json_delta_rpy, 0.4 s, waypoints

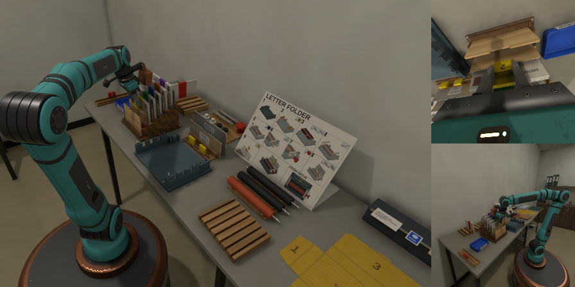R 409 261 150, 24 -2 -97, 8 100 0, 39. Camera -162 -809 802, 58 56 -59, 72 -69 6

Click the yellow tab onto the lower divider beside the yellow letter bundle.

{"arm": {"position": {"x": -0.3, "y": 0.2, "z": -12.2}, "grip": 0.26}}
